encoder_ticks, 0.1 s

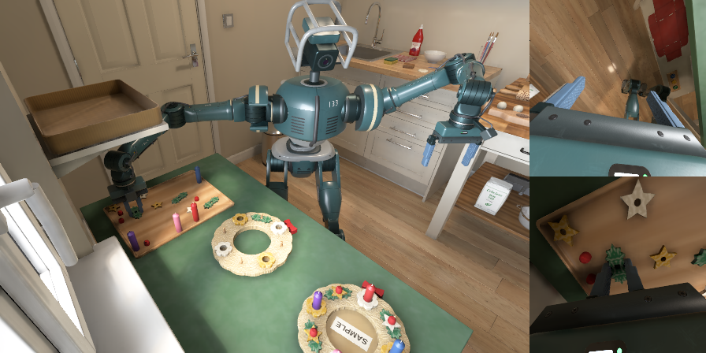R joints 89 85 -95 68 -88 85 -51, 372 -646 18, -1 -1 -100, -56 83 0, 25. L joints -21 126 34 101 124 -91 28, 408 349 236, 0 0 -100, 0 -100 0, 110. Torso joints 264. Base. Camera 1138 -190 705, -82 0 -58, 0 100 -1
3057,3018,967,2822,1043,3010,1463,25,1803,3477,2432,3192,3455,1015,2366,110,264,0,0,2048

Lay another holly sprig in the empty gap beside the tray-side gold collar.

3070,2998,984,2825,1034,3036,1492,16,1803,3478,2432,3192,3455,1015,2366,110,264,0,0,2048
